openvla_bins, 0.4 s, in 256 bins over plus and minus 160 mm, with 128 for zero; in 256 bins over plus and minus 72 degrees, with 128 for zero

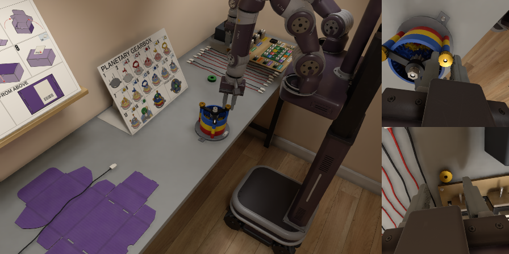R 220 -479 1867, -7 74 67, 55 -53 65, 56. L 152 -88 1353, -9 74 67, 98 17 -6, 22. Base. Camera 948, 7 -74 -67

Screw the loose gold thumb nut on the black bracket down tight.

128 128 128 128 128 128 151 127 128 128 121 186 180 39 128 128 128
